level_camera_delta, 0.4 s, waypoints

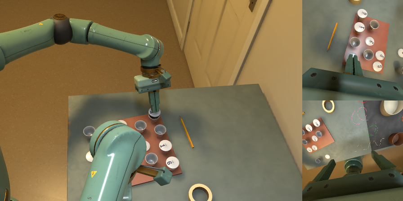R -19 670 261, 0 100 0, 8 0 -100, 110. L 80 873 653, 16 87 -47, -94 0 -33, 2. Camera 951, 6 79 62, 100 -8 0

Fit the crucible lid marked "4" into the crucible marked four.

R500500500 L500512500500500500498
